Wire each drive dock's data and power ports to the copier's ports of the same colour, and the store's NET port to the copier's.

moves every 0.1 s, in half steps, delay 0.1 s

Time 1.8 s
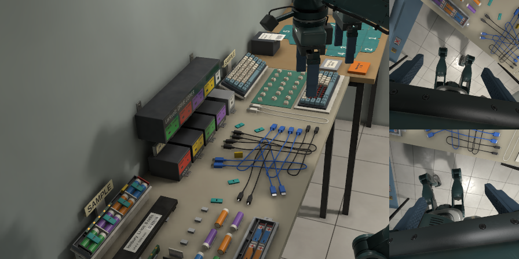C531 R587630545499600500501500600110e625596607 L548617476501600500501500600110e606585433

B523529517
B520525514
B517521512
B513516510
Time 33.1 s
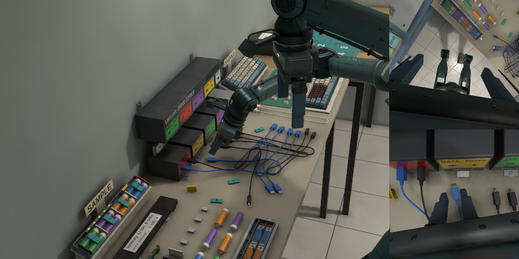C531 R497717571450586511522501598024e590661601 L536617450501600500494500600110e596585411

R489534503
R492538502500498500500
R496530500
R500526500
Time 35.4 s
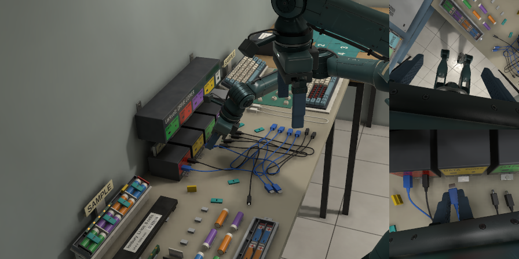C531 R494710571451586513527501596015e587660600 L536617450501600500494500600110e596585411

R473404498500518500500
R469416500500516500500
R466432503500512500500
R467466504502508501500
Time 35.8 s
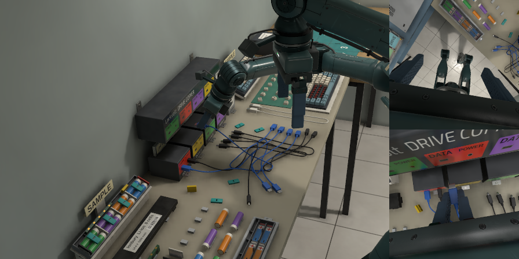C531 R489691571453586519539501592015e581654595 L536617450501600500494500600110e596585411

R474498508
R485510505
R493506503499500502500
hold
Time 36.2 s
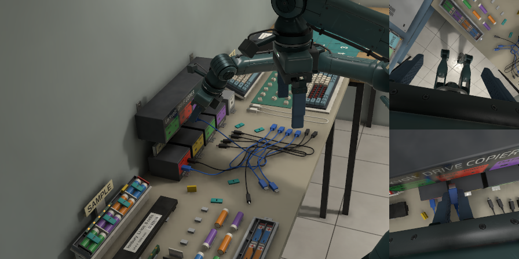C531 R483688572454586521542500591015e577653591 L536617450501600500494500600110e596585411

R502500501
hold
hold
hold
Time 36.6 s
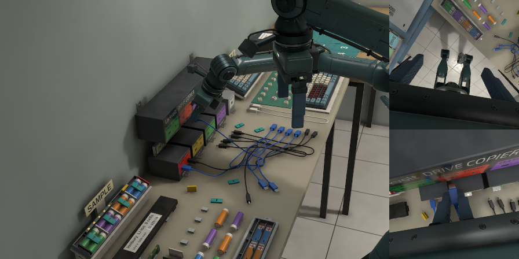C531 R483688572453586520542501591015e577653592 L536617450501600500494500600110e596585411

R491498504
R484498507501500498500
R482498508
R483498509
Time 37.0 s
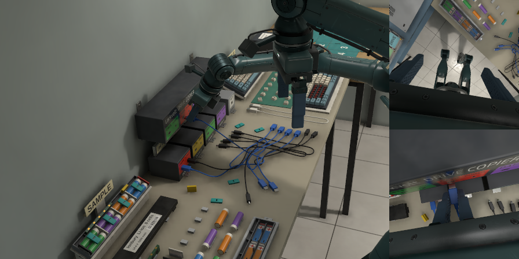C531 R481688573454586521542501591015e576653591 L536617450501600500494500600110e596585411

R483498509501500503500
R482500508
R483500509
hold
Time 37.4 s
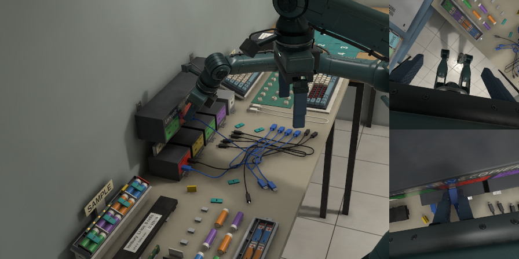C531 R480687574455587521542500591015e574652589 L536617450500600500494500600110e596585411

R486500508501500505500
hold
R490500506
hold
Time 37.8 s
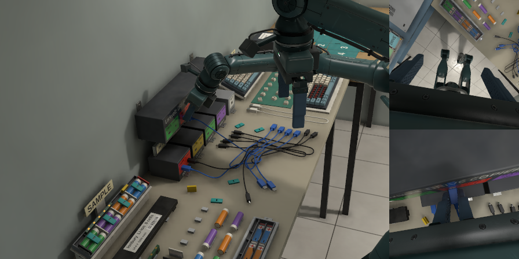C531 R479687574454586521542500591015e574652588 L536617450500600500494500600110e596585411

hold
R487500506501500505500
R480500509503500507500
hold
hold
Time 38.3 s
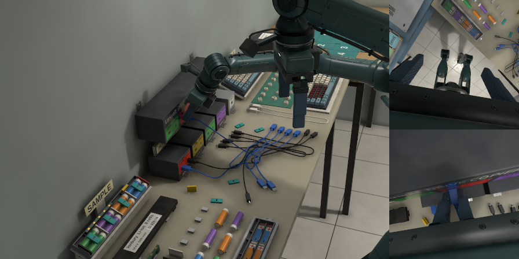C531 R479687574454586521542500591015e574653588 L536617450500600501494500600110e596585411

hold
R492498505500500504500
R502498501499500502500
R503498499
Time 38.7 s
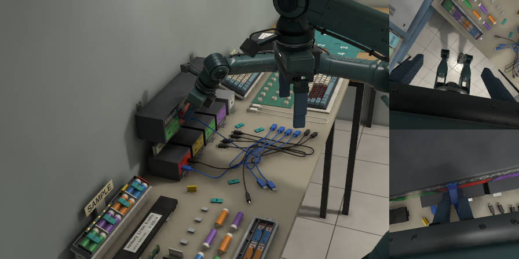C531 R479687574454586521542500591015e574653588 L536617450500600500494500600110e596585411

R503498499500500500500
R503498499
hold
hold
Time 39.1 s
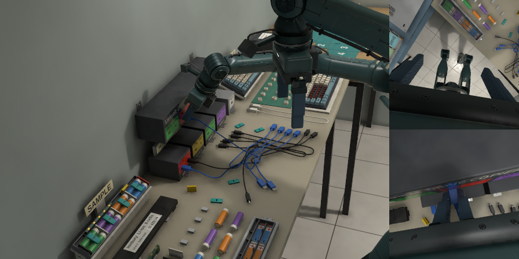C531 R479687574454586521542500591015e574653589 L536617450501600500494500600110e596585411

hold
R503498499500500500510
R503498499500500500509
hold
R503500499
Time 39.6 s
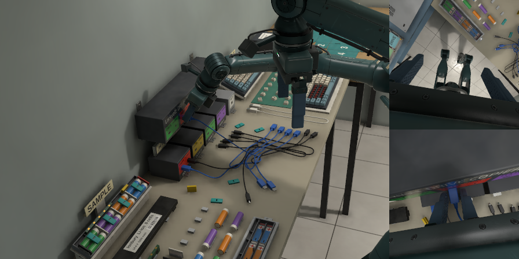C531 R479687574453586521542501591024e574653589 L536617450501600500494500600110e596585411

R501500498
R501490498
R501478498
R503474499
R506478501498502499500
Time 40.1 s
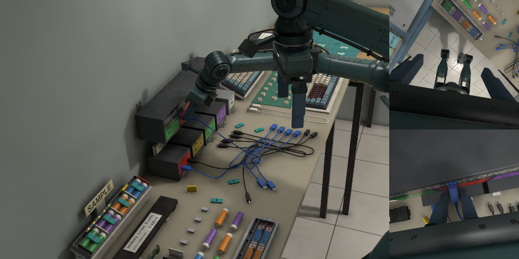C531 R479685574453586521542501591024e574652589 L536617450501600500494500600110e596585411

R520486510498508499500
R537494520500516500500e522492525
R562508532500528500500e538498539
R580522541500538500496e546506544
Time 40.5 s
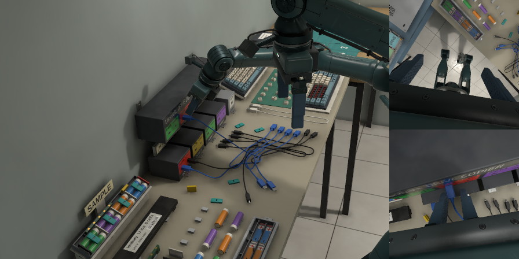C531 R484682576455586523547501588024e577650591 L536617450501600500494500600110e596585411

R589536546500550500500e547512542 Le500500500
R587542545500558500500
R588546543499562497500
R585542541499562497500
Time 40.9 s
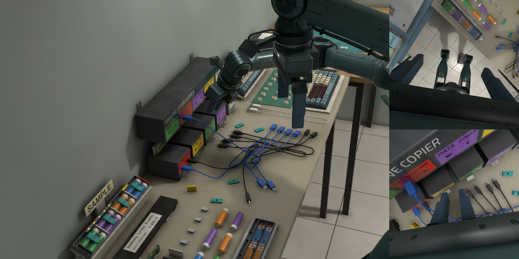C531 R501688584465586537574501568020e586652600 L536617450501600500494500600110e596585411

R581540539500562500500
R580540538500562500500
R578538537498560499500
R581540536498562499500
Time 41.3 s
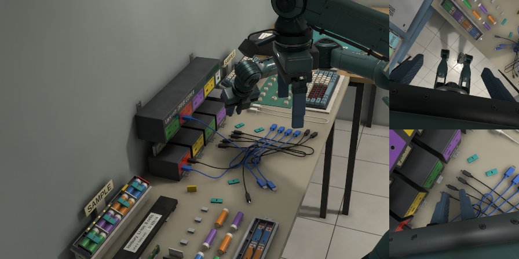C531 R518697593484586548596501529020e593655604 L536617450501600500494500600110e596585411

R582540537500562500500
R582542537501562498500e534500518
R589544539499560497500
R590544540498556499500
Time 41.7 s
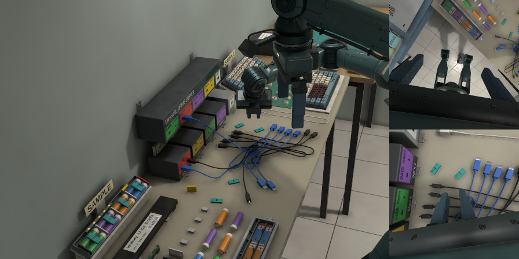C531 R536706600507587549599501485020e599656607 L536617450501600500494500600110e596585411

R589544539500546500500
R578540533500536500500
R558530523500522500500
R536520517500512500500
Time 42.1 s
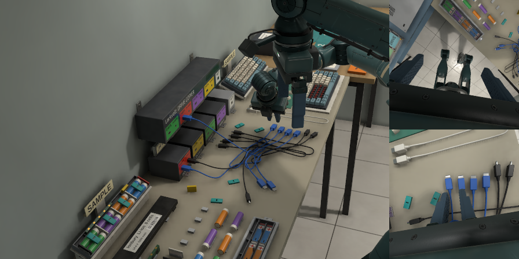C531 R554715608523587544588501452020e610655612 L536617450501600500494500600110e596585411

R518510509
hold
hold
hold
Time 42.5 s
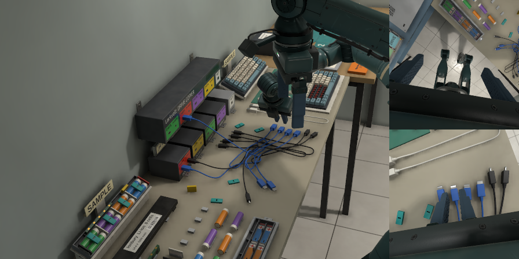C531 R559718610525587542585501448020e614654613 L536617450501600500494500600110e596585411

R488510488500502500497
R478522475
R478530475500502500500
R488530486500502500500
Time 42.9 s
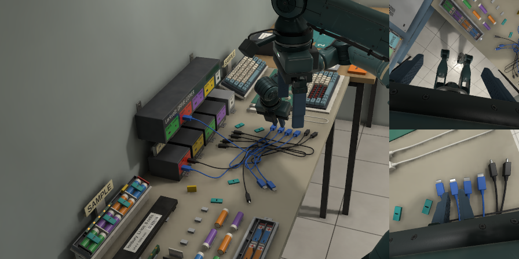C531 R556721607526587542585501447017e611656612 L536617450501600500494500600110e596585411

R494530494
R499528497500500500509
R504516498
R505504499500500500503
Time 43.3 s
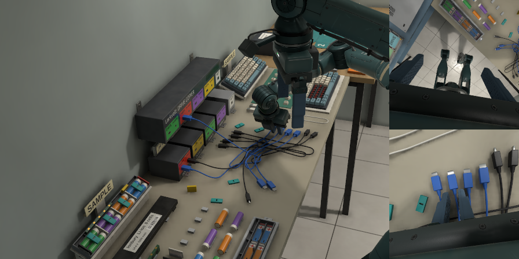C531 R555726606526587542584500446017e608659611 L536617450501600500494500600110e596585411

R503500502
R500500507
R505500515
R513498522
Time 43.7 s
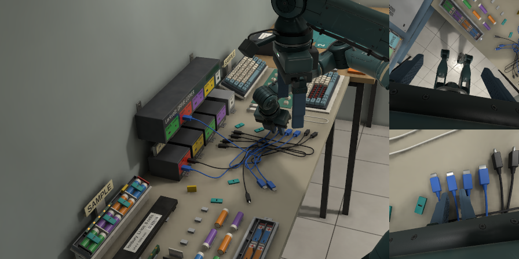C531 R556727606526587542584500446020e608659611 L536617450501600500494500600110e596585411

R516498524
R514498523
R508498514
hold
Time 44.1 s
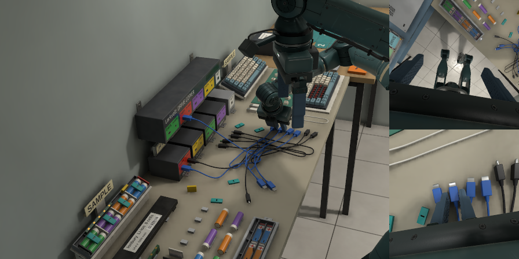C531 R559726611526587542584500446020e612657612 L536617450501600500494500600110e596585411

hold
hold
R504508505
R507516509499500502480
R507514509
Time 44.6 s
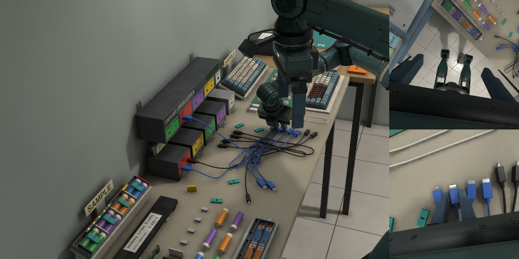C531 R559727612526587542584500446019e613657612 L536617450501600500494500600110e596585411

hold
hold
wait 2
R501484503
R499460502500496500500
